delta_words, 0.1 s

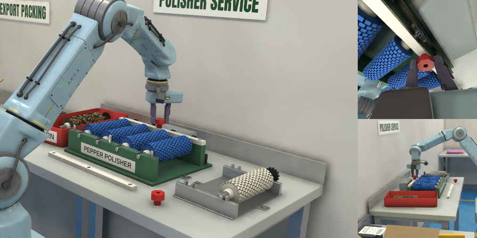R -49 304 1317, 0 100 1, 93 -1 38, 30. Camera 404, 2 22 98, 100 -7 0

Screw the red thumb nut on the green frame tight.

R away 6 cw 27 close 29
